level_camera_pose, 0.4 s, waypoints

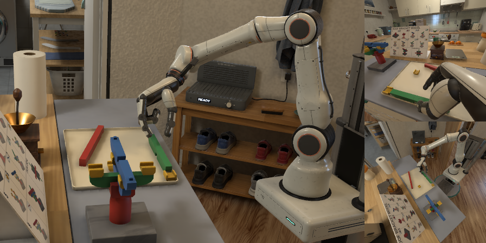R -31 631 1560, 16 80 -58, -96 0 -27, 22, tips 21 36 176, 22 97 178, 9 62 105, -14 57 94, -30 55 84. Base. Camera 709, 3 35 93, 100 -7 0
R492658640516580442404500473022t500500500i500500500m500500500r500500500l500500500 B500500500

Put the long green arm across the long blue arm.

R492668640516580442404500474021i499499499
